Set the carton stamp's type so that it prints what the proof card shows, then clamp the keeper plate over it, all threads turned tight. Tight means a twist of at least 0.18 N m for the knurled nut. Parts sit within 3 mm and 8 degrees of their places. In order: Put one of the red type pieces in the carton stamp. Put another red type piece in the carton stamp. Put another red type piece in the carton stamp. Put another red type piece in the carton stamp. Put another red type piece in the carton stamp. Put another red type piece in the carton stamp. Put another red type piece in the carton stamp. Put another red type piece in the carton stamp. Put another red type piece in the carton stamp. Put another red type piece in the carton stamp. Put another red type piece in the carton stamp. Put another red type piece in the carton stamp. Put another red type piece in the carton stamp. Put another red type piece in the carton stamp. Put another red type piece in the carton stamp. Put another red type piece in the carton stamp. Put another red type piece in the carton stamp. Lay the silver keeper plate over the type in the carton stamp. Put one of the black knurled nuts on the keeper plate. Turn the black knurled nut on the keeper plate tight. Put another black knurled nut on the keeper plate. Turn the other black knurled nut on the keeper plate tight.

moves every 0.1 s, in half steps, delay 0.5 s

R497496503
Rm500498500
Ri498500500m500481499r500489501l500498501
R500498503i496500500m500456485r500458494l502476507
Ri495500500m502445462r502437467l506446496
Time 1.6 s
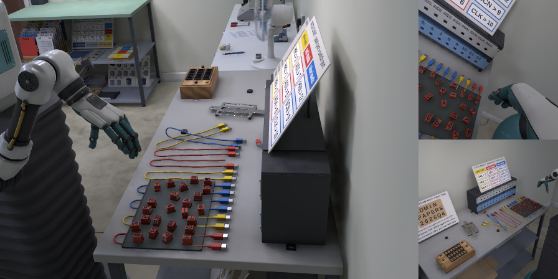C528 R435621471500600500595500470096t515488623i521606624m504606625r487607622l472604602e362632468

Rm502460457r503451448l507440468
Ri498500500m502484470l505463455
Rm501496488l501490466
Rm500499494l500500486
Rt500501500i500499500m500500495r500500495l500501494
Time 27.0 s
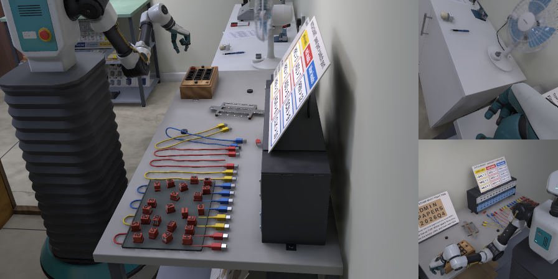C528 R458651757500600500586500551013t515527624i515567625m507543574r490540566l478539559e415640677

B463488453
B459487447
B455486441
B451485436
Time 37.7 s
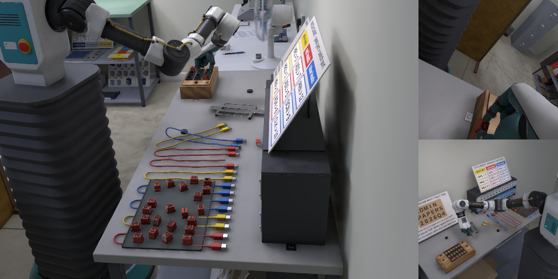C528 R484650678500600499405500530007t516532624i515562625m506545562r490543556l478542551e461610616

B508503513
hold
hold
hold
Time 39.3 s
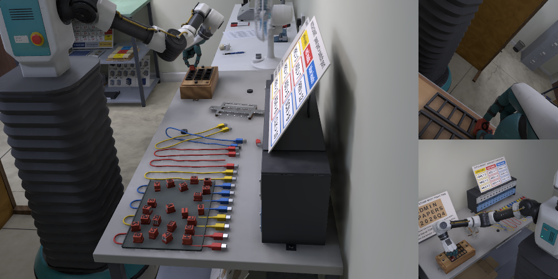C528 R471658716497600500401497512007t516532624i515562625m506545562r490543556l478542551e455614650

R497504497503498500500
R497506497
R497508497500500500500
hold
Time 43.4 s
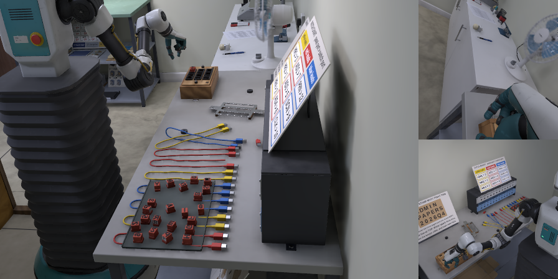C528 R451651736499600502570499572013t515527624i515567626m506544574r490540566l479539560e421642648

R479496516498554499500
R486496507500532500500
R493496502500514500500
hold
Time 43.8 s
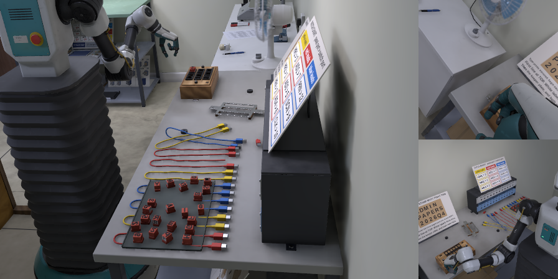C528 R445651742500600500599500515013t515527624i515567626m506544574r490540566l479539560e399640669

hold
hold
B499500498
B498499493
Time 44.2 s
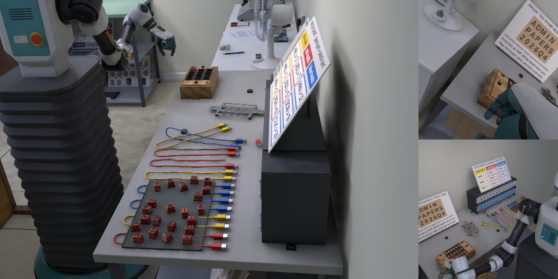C528 R442651746500600500598500481013t515527624i515567626m506544574r490540566l479539560e394634680

B495498485
B492497477
B489496469
B486495462
B483495455
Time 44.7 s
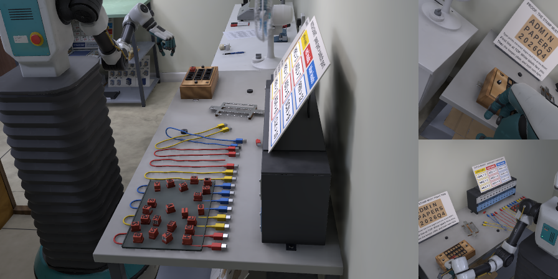C528 R442651745500600500598500480013t515527624i515567626m506544574r490540566l479539560e394633680

B481494448
B479493441
B478493437
B476493433
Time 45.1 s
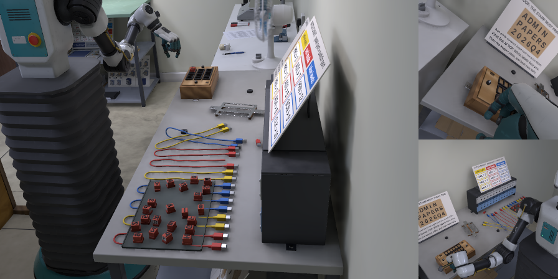C528 R452651733500600500596500472013t515527624i515567626m506544574r490540566l479539560e399633670

B474492427
B472492423
B471492421
B470491418
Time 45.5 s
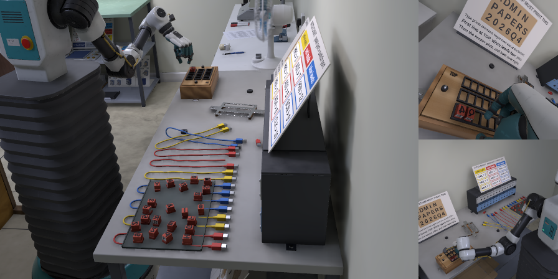C528 R468651705500600500590500457013t515527624i515567626m506544574r490540566l479539560e406633651

B471491418
B471492418
B470492418
B471491419
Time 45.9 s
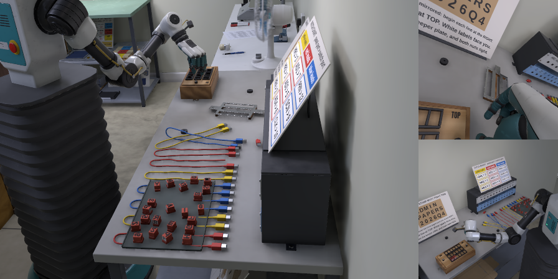C528 R482651664500600500578500438013t515527624i515567626m506544574r490540566l479539560e409633623

B472491421
B473492424
B473492426
B475493431
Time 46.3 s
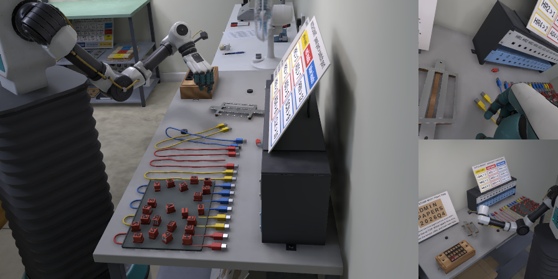C528 R487651621500600500563500422013t515527624i515567626m506544574r490540566l479539560e408633602

B477493436
B479494441
B481494447
B484495455
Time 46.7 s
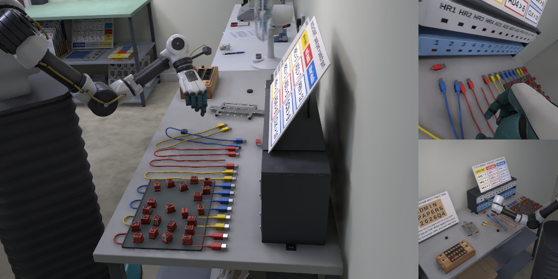C528 R481651574500600500542500409013t515527624i515567626m506544574r490540566l479539560e400633574

B486495462
B489496468
B492497476
B494498484
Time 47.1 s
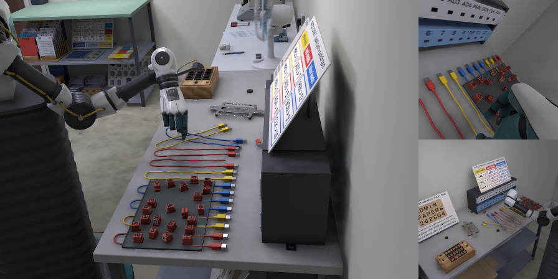C528 R467651537500600500524500403013t515527624i515567626m506544574r490540566l479539560e388633554

B497499492
hold
hold
hold
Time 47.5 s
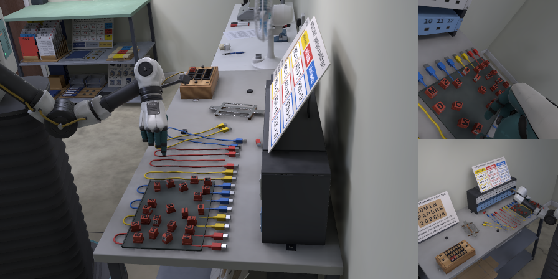C528 R456651517500600500512500401013t515527624i515567626m506544574r490540566l479539560e379633542

R497496500
hold
hold
hold
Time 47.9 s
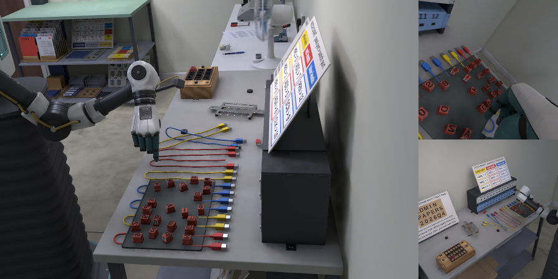C528 R453651512500600500508500400013t515527624i515567626m506544574r490540566l479539560e377633540

hold
R496516499
R493540496
R488570493500502500500
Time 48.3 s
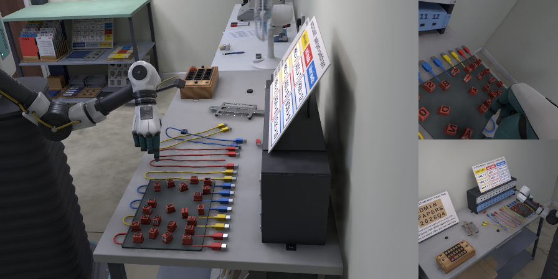C528 R453651512500600500508500400013t515527624i515567626m506544574r490540566l479539560e377633539

R486586491500504500500
R488582493
R493560496
R497538500
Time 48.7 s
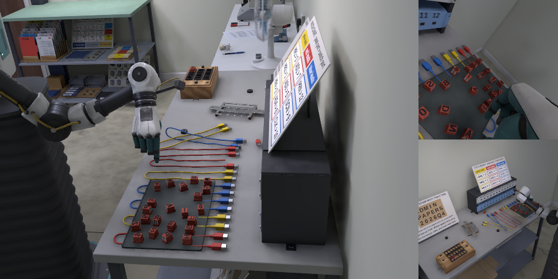C528 R452653511500600500509500400013t515527624i515567626m506544574r490540566l479539560e376633539

R499524502
hold
R496502502
hold
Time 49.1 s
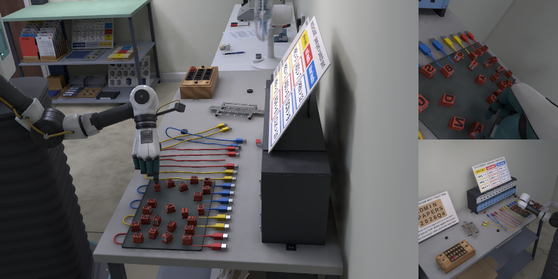C528 R450671509500600500507500400013t515527624i515567626m506544574r490540566l479539560e370638537

hold
hold
Rt500504501i500494500
hold
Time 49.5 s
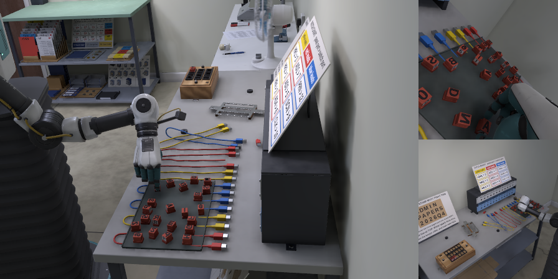C528 R450674509500600500507500400013t515527624i515567626m506544574r490540566l479539560e369638537

Rt500505500i500494500
Ri500497500
Rt500505498i501494498m500500499r500500499
Rt501509497i502490496m500500497r500500497l501500498
R499482502t501510497
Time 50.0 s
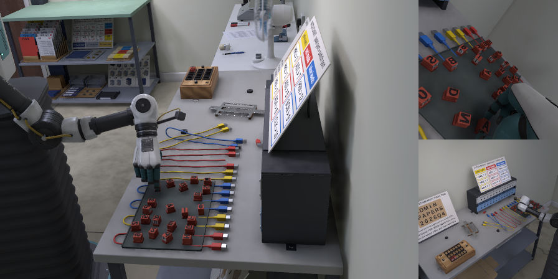C528 R450674509500600500507500400010t515529625i515564626m506544574r490540566l479539560e369639537

R499458502i501492498m500500497r500500497l501500497
R502422504500496500500m500500497r500500497l501500497
R506392508500488500500m500500497
R519392518500470500500i501491497m500500497r500500497l500500498
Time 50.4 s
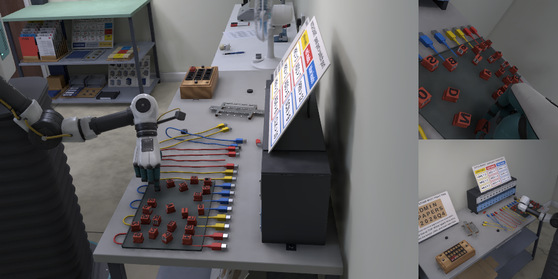C528 R450674509500600500507500400007t515530625i516561626m506544574r490540566l479539560e369639537

R534422531500448500500m500500497l500500498
R546458539500430500500m500500497r500500497l500500498
R551482542500422500500
R544492537498430499500m500500497r499501498l500501498
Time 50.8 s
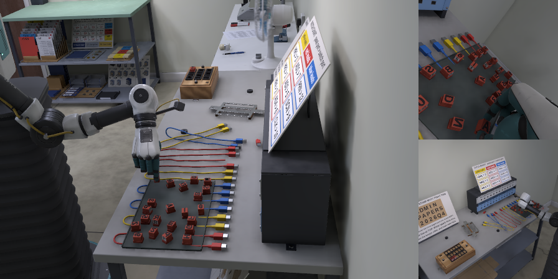C528 R451661510500600500510500401006t515531624i516561626m506544569r491540561l480539556e372637538

R531496529500450497500
R517498517500470497500
R506498508m500501498r500501499l500501499
hold
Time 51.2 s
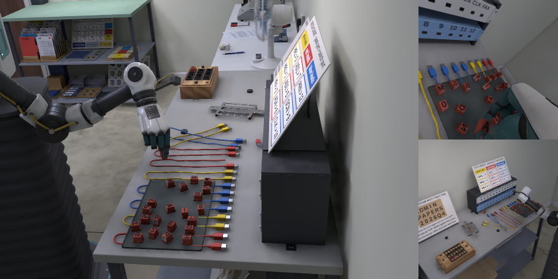C528 R459651516499600500545500411006t515531624i515561625m507544566r491540559l479539553e374635540

hold
Rr500502499l500501499
B504504507
B510512518
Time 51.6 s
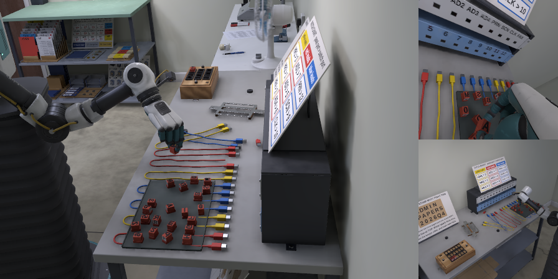C528 R465651520500600500571500430007t515531624i515561625m507545563r490541557l479540552e374635540

B517521531
B523529543
B529536554
B533541562
B536546569
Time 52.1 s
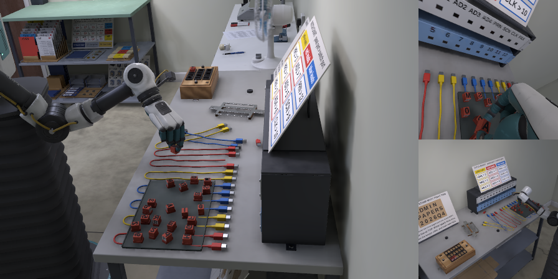C528 R465651522501600500572500430007t515531624i515561625m507545562r490543556l478542551e375635541

B538550573
B538551575
B538550575
B537547571
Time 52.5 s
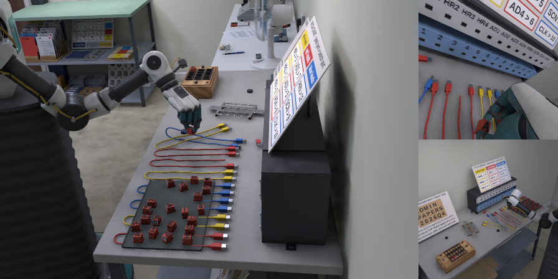C528 R478650554501600500580499440007t515531624i515561625m507545562r490543556l478542550e386635563

B534544565
B530539558
B526532549
B520524537
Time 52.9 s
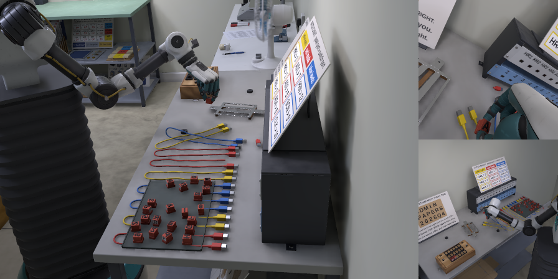C528 R491651614500600500591500458007t515531624i515561625m507545562r490543556l478542550e399635602

B514517526
B506508513
hold
hold
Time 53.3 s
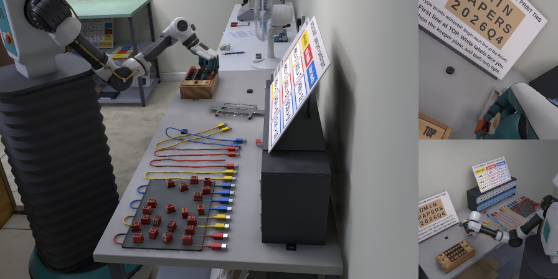C528 R490651675500600500598500479007t515531624i515561625m507545562r490543556l478542550e403635645

R500498497502500501500
hold
hold
hold
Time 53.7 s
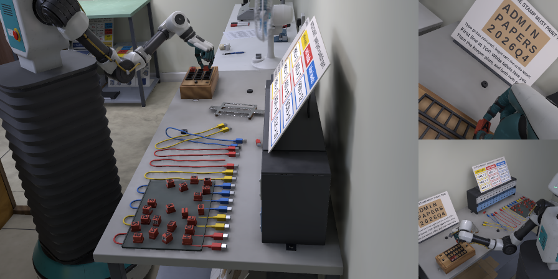C528 R487651693501600499599499486007t515531624i515561625m507545562r490543556l478542550e403635654

hold
hold
hold
hold
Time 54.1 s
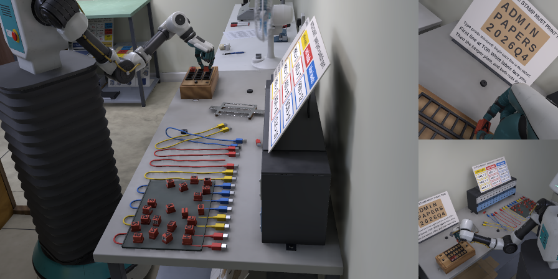C528 R488651692500600500599500486007t515531624i515561625m507545562r490543556l478542550e403635654

R495514503498500499500
R493530505498500496500
R492536504
R494528500
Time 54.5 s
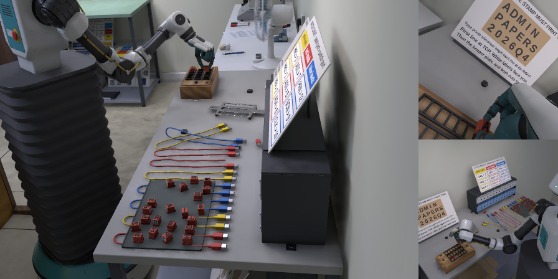C528 R488651692500600500599500486007t515531624i515561625m507545562r490543556l478542550e403635654

R497516500
hold
hold
hold
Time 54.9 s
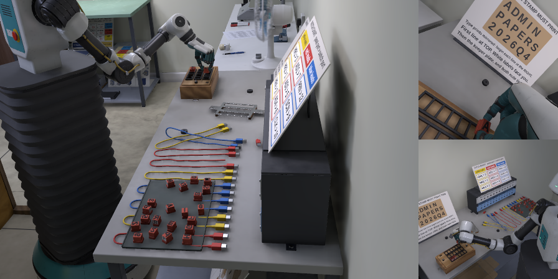C528 R487655692501600499599499486007t515531624i515561625m507545562r490543556l478542550e401636653

R497500500
R497504500498502499500
R497508500
R496506502499500502500
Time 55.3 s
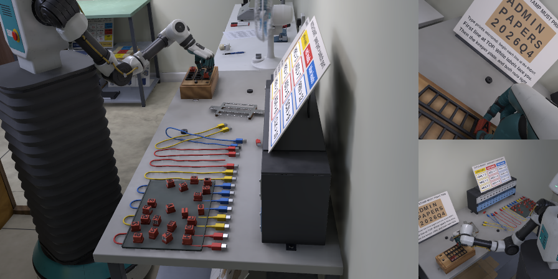C528 R487658692502600499599498486007t515531624i515561625m507545562r490543556l478542550e400637652

R497504500
R498498499500500500500
hold
hold
hold
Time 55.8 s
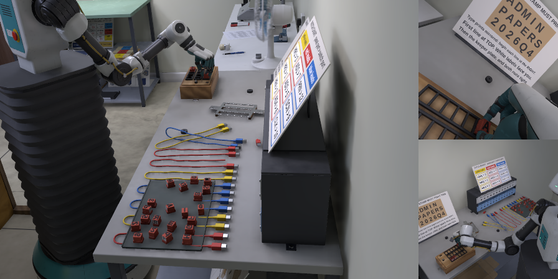C528 R487660692502600499599498485007t515531624i515561625m507545562r490543556l478542550e400637653

Rt500504499i501496499
Rt499500500i500499500
Rt500498500i500502500
Rt500496500i499504500
hold
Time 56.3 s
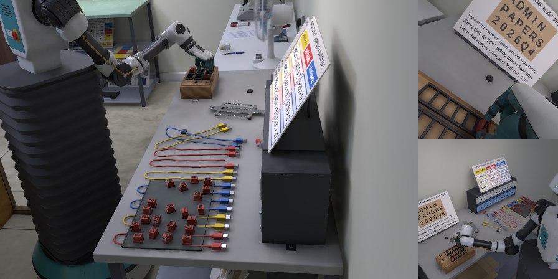C528 R487661692501600499599498485007t515531624i515561625m507545562r490543556l478542550e400637652

Rt500498500i500503500m500500501r500500501l500500501
Rm500499505r500498504l501497503
Ri500501500m500499504r500499503l500499504
R497480500m500499507r500498506l501498504
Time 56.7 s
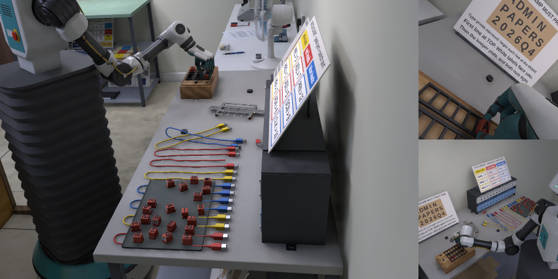C528 R487661692501600499599499485011t515528624i515563625m507545562r490543556l478542550e400637652

R497450500500498500500m500500505r500499504l500499505
R499438492500488500500r500500504
R502452479500472500500m500500502r500500502l500501503
R508476460500452500500m499500502r500500502l501500502
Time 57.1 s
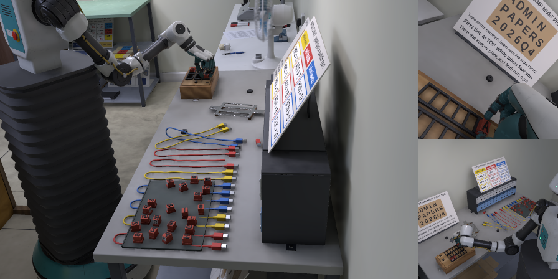C528 R487661692501600499599499485014t515527624i515567626m507544566r490542559l478540553e400637652

R512490442500432500500m499500502r500500502
R514496433502418501500m500500502r500500502
R514496433502414501500m500500502
R514496436500416500500
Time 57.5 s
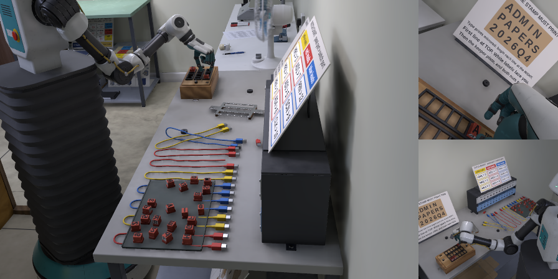C528 R487652691501600499600499491014t515526624i515567626m507544571r490541563l478539558e401636653

R512496437500416500500
R512494437500416503500
R512494437500418503500
R515496439503422503500
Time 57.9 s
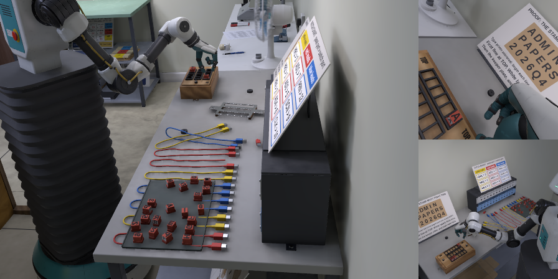C528 R491651678501600500589499545014t515526624i515567626m506544573r490541566l479539560e411640627

R511496452503440503500
R507494470502462501500
R502496486502482501500
R500496497
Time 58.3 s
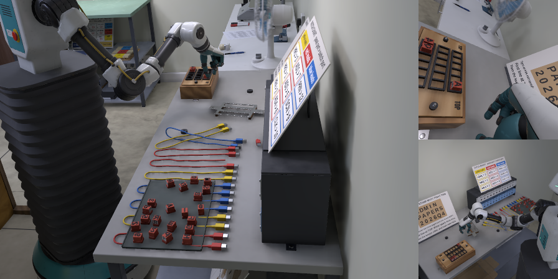C528 R493651666501600499550501587014t515526624i515567626m506544574r490541566l479539560e424628597

R500496500500500500500
R499496502
R497498500
B499499499
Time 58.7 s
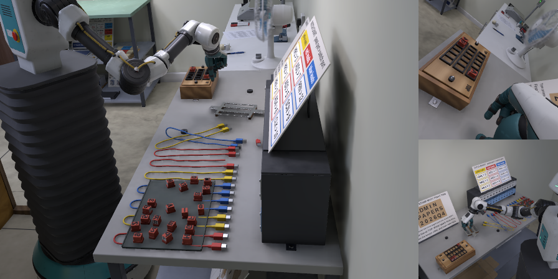C528 R495651659501600500521500598014t515526624i515567626m506544574r490541566l479539560e429620589

B498497498
B496495496
B494492494
B491489492
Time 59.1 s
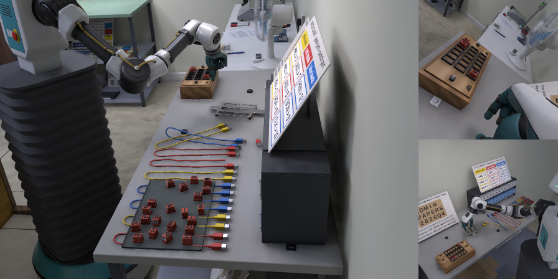C528 R495650658500600500520500598014t515526624i515567626m506544574r490541566l479539560e430619589

B489486490
B487483487
B485481485
B483479484
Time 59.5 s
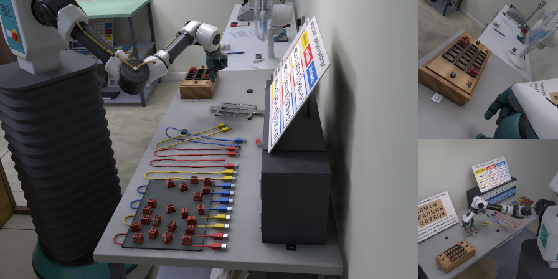C528 R496651654500600500521500598014t515526624i515567626m506544574r490541566l479539560e429619585

B482476483
B480474481
B478473479
B476471478
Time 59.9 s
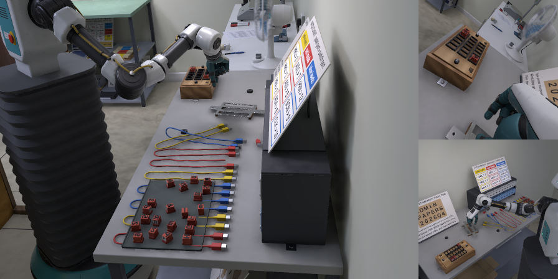C528 R497651639500600500525500597014t515526624i515567626m506544574r490541566l479539560e428619572

B476470477
B475468475
B473467474
B472466474
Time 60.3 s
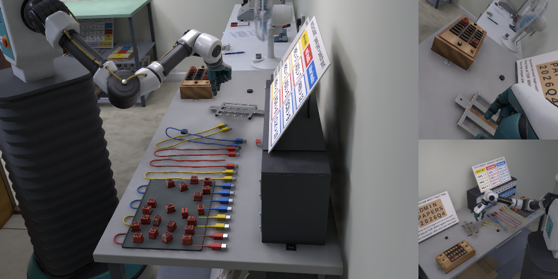C528 R498651616500600500531500595014t515526624i515567626m506544574r490541566l479539560e425619553

B472466474
B472465473
B472464473
B471464473
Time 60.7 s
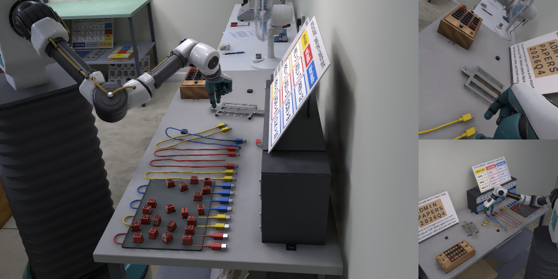C528 R496651590500600500537500593014t515526624i515567626m506544574r490541566l479539560e421619536

B471465473
B472465473
B473467474
B473467475
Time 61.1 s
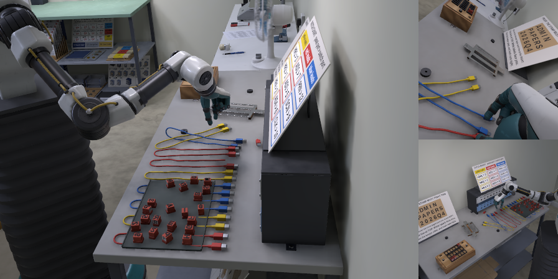C528 R493651558500600500544500590014t515526624i515567626m506544574r490541566l479539560e413619510

B474467476
B475468476
B476471477
B477472478
